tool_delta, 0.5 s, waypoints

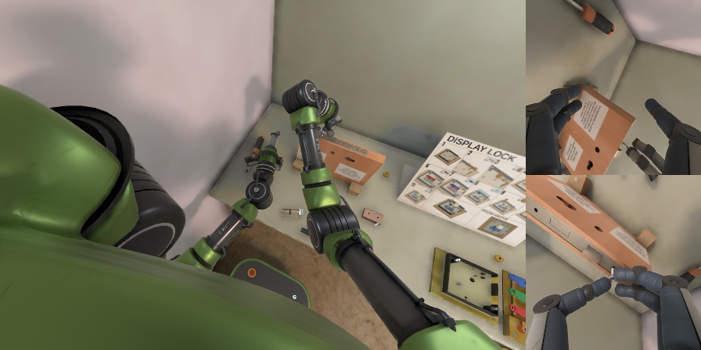R 211 603 507, 20 96 17, -94 24 -23, 3, tips 0 -11 129, 12 9 131, -12 8 131. L 55 653 469, 30 55 78, -4 -81 58, 90, tips 0 54 146, 12 -53 147, -12 -52 147. Base. Camera 825, 0 88 48, 100 0 0

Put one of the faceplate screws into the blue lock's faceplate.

R501503502499500500499t500500500i500499500m500500500 L500500500500500500501t500500500i500500500m500499500 B500500500
